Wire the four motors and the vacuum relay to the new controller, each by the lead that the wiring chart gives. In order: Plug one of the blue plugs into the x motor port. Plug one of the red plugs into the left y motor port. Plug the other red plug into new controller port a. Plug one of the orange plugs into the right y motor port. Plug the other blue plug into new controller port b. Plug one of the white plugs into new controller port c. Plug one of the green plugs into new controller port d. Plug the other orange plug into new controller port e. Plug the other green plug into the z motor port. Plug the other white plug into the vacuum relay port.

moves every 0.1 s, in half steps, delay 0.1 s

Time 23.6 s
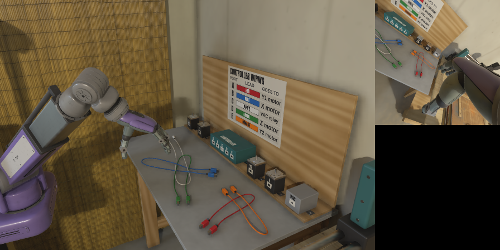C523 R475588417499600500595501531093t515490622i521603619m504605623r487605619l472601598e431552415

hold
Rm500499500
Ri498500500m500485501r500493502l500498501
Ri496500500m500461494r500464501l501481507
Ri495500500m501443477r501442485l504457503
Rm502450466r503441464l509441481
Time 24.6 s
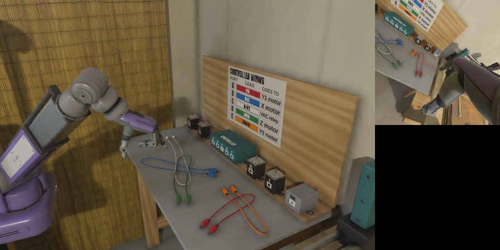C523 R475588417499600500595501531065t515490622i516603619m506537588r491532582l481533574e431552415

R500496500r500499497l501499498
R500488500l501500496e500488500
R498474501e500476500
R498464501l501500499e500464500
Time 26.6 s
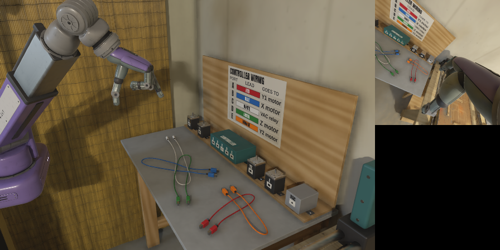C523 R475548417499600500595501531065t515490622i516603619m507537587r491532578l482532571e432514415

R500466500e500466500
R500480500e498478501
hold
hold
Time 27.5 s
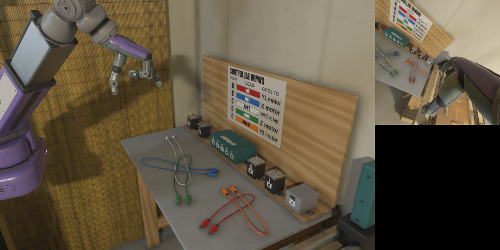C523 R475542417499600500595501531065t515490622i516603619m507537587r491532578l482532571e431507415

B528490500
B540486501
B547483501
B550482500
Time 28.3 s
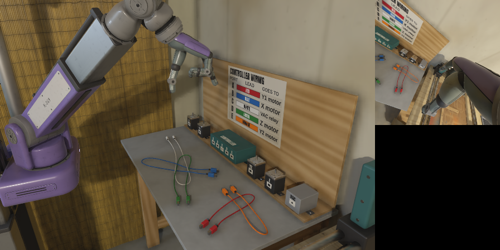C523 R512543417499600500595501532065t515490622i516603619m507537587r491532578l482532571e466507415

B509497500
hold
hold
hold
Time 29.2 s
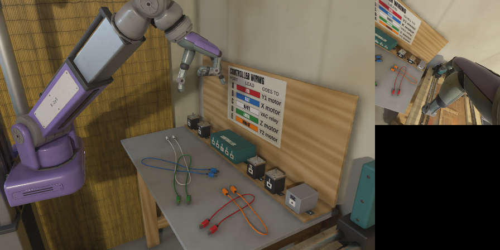C523 R515542417499600500595501532065t515490622i516603619m507537587r491532578l482532571e472507415

R511574564516530522500t500509500i499493502
R515586573520540527500t500510500i500491502
R513594580519548531500t500510500
R509594581518554534500t500511500i500493502
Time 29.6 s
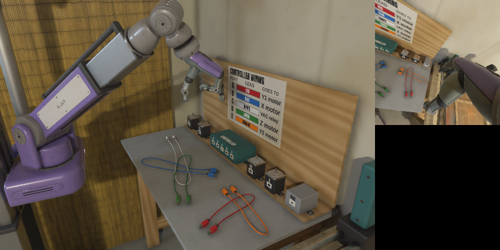C523 R517560432483597515598516508050t515501622i515594621m507537587r491532578l482532571e479522429

R508592578516558533500t500511500i500495501
R508586573512560530500t500509500i500493501
R506584572507564527500t500506500i500492501
R505584575503566527500t500504500i500490501
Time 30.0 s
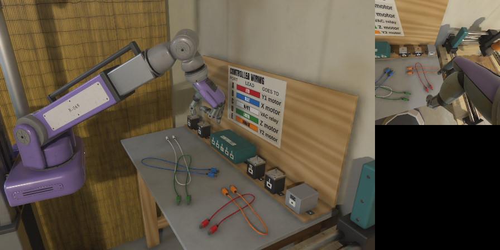C523 R518577447472590533590537475035t515512622i515587622m507537587r491532578l482532571e483533440

R500582574499566522500t500504500i500489500
R497580571494566519500t500504500i500490500
R495580572491564516500t500505500
R498582573487564513500t500506500i500494500
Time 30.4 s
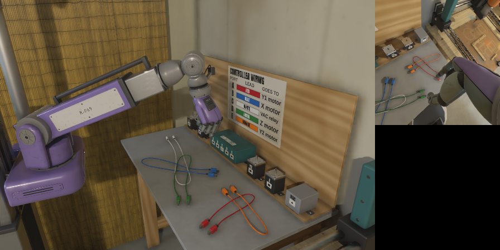C523 R518595463476586546560550438023t515518622i515574623m507537587r491532578l482532571e486547458

R501582570484562510500t500507500
R504582566481560507500t500498500i500496500
R505580568477558502500t501508498i501488498m500499498r500499498l501500498
R504580573475556496500t500502500i499500500m499500500r500499500l501500500
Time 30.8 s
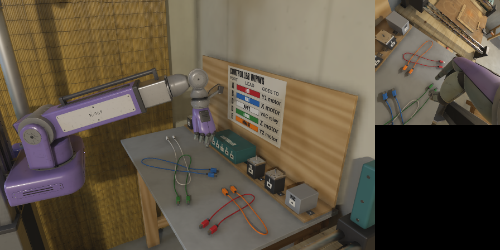C523 R518613478490590543522544413015t515523622i515568623m507537587r491532578l482532571e489561478

R503582575472552493500t500501500i500501500
R501588578471550489500t500508498i501494499m500499499r500500498l501500499
R498586581469546483500t500501500i500502500m500500501r500501500l500501501
R498588585468542479500
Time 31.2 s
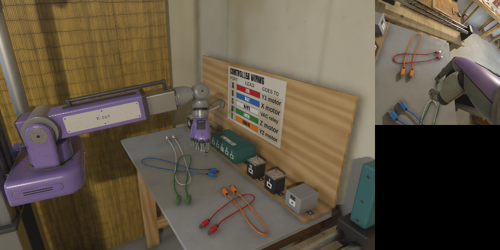C523 R520631494509597524487525404008t515527621i516564622m506536586r492531578l482532570e491578502

R500592587469536477500r500500501
R504596585473530476500
R504590573476524479500
R502578554481518481500
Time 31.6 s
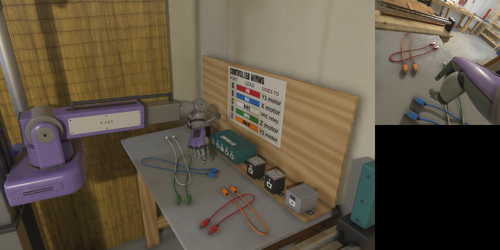C523 R520652512529596496464507407010t515527622i515567623m506537587r492532579l482533571e491600529

R501556534487510487500
R501532515494506494500
R501512502
hold
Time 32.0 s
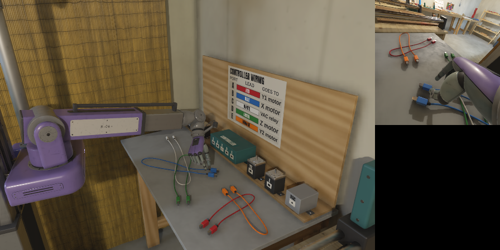C523 R521664520537591483455501410010t515527622i515567623m506537587r492531579l482533571e492615542

hold
R499498498500500500500
R499498498
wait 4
R499496496
hold
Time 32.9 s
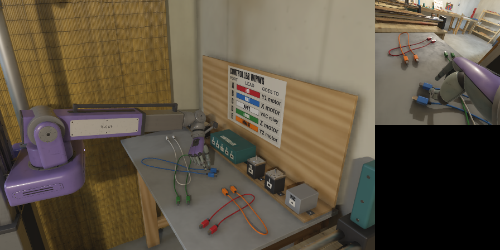C523 R521665520537591482455501411010t515527622i515567623m506537587r492531579l482533571e492615542

hold
hold
R509512490500488500500
R518524483500478500500
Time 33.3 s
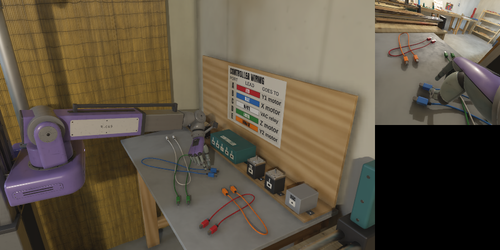C523 R522666519537591484458501409010t515527622i515567623m506537587r492531579l482533571e492616541

R514532487500484500500
R506532494
R504526499
R502516499
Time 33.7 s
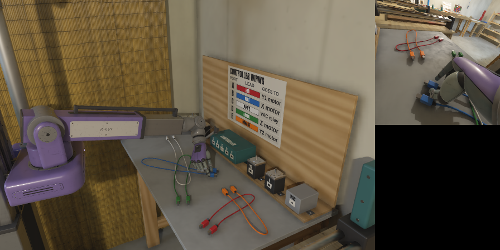C523 R524672518538591486464501407010t515527622i515567623m506537587r492531579l482533571e492620539

hold
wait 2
Rt500504500
Rt500505500i500499500
Rt500505500
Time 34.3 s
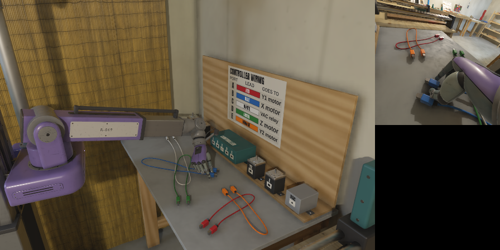C523 R525673518538591486464501407009t515528622i515567623m506537587r492531579l482533571e492622540

R499500498t500504500i500499500
Rt500504500i500498500
Rt499504500
Rt499504500i500498500
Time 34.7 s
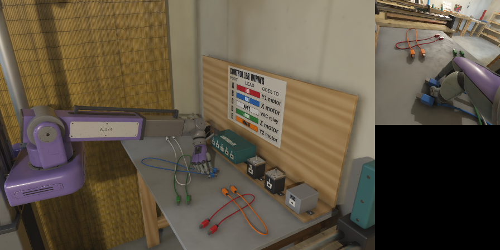C523 R525673518538591486464501407003t516533622i515566623m506537587r492531579l482533571e492622540

Rt499504500i500496499
Rt499503500i500495499
Rt499500500i500501500
Rt500506497i500497500m500499498r500500498l501500499
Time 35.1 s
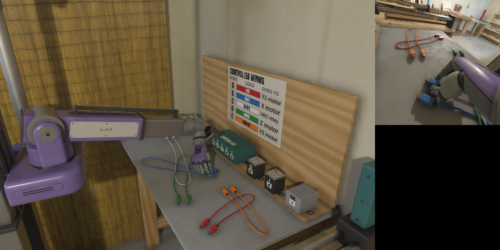C523 R525673518538591486464501407000t516536622i516563622m506537587r492531579l482533571e492622540

Rt501514494i502489498m501498496r500499496l501499496
Rt502518492i503482495m501498496l502499496
Rt501510496i502488497m500498496r500499496l502499496
Rt500505498i501494499m500498496r500499496l502500496
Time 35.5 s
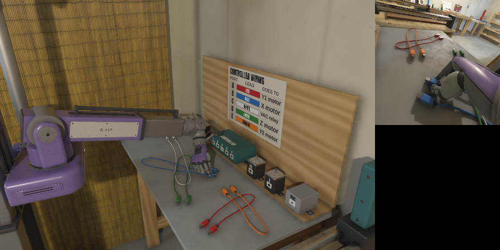C523 R525673518538591486464501407000t516539621i516562622m507535584r492531576l482532568e492622540

Rm500498496r500499496l501499496
Rm500499496r500499496l501499496
Rt500508498i500492498m500499496r500499496l500499496
Rm500499496r500499496
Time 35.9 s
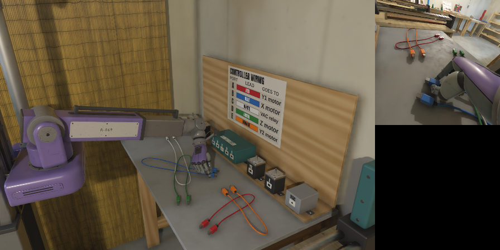C523 R525673518538591486464501407000t516537621i516562622m507533579r492530572l484531562e492622540

R499496498m500499496r500499496l500500498
Rt501508497m500499496r500499496l501501498
R499488498
R499478496m500500497r500500497
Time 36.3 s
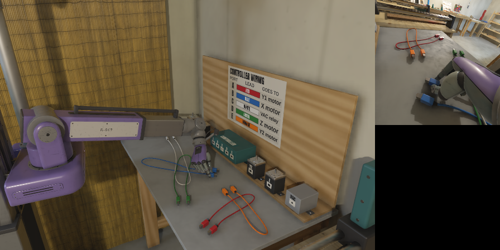C523 R525673518538591486464501407000t515538622i516562622m507532575r492528567l483530558e492622540

R499468496
R497462497
R497464499i501492498m500501498r500501498
R497474499
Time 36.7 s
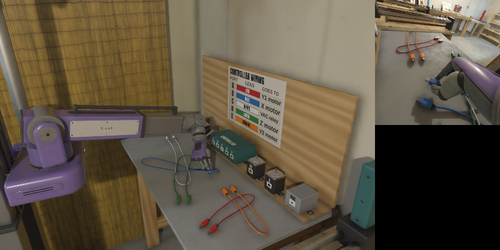C523 R524667518538591486464501407000t516538622i516563622m507532572r492528566l484531557e492617539

R499484498
hold
hold
hold
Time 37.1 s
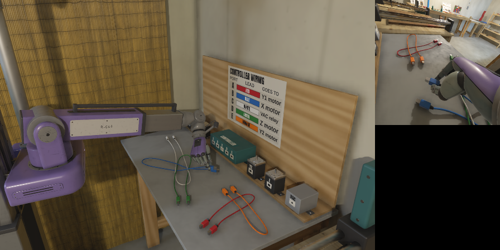C523 R524664518538591486464501407000t516538622i516563622m507533570r493529565l484531557e492614539

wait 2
R491486522508494499500
R483474550517486500500
R474470572528480503500
R469472583535476505500t501509497i501491498r499500498
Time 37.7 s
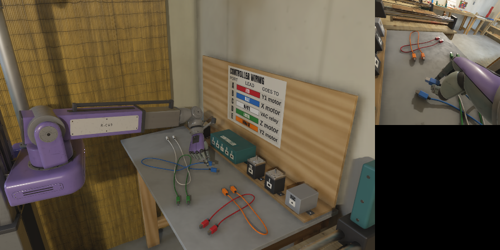C523 R522661525539592496470508405000t516538622i516563622m507533570r493529565l484531557e489610541

R465474588540474505500t502511496i502489497
R462478591544472504500t502513495i502487497
R462486593544472506500t502514494i502485496
R464488597547472507500t502516493i503483495r500500498
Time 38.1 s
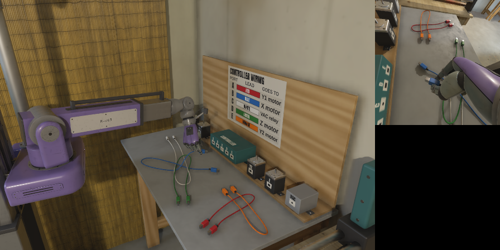C523 R513656549532589534490538408000t516539621i516562622m507533570r492529565l484531557e477599544

R467492594547474507500t502518492i503481494
R467496594549474506500
R468500598549476506500
R469502602547478507500l500499500
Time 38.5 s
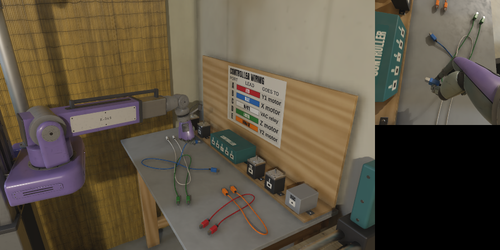C523 R507655568520576562501563422000t516539621i516562622m507533570r492529565l484531557e474597544

R471502599547480507500
R468504598547480507500
R466504597544484506500
R464504597542486506500
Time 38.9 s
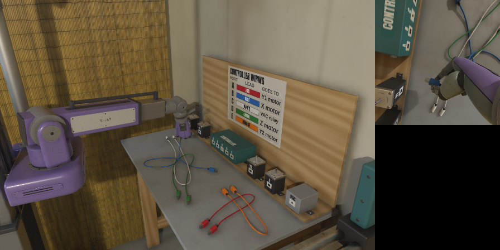C523 R500655591507553585507584447000t516539621i516562622m507533570r492529564l483530556e472601547

R460508598542488505500
R461508596538490506500
R462512598535490505500
R469514600534492505500
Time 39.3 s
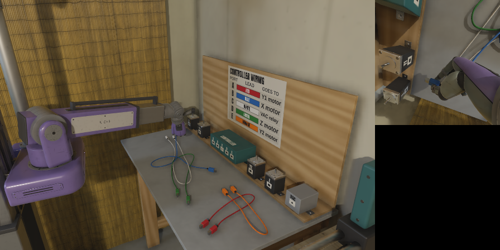C523 R490656615497525597506597475000t516539621i516562622m507533570r492529564l483530556e469611556

R470518603529494505500
R477520605525496506500
R495528589519498506500
R513534568514502504500
